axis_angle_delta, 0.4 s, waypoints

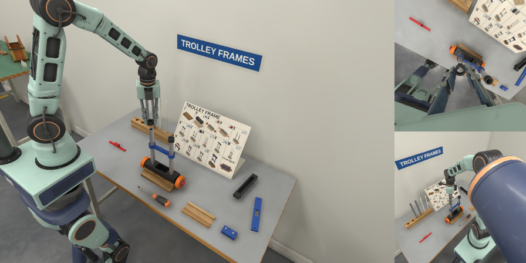R 410 -101 346, 0 0 -100, 71 -71 0, 28. Base. Camera -261 -759 974, 69 41 -60, 55 -83 6

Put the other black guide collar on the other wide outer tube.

position: 0.0 0.0 -3.1; rotation: 0.31 -0.94 -0.17 0.1; gripper: 1.7
base: 0.0 0.0 0.0
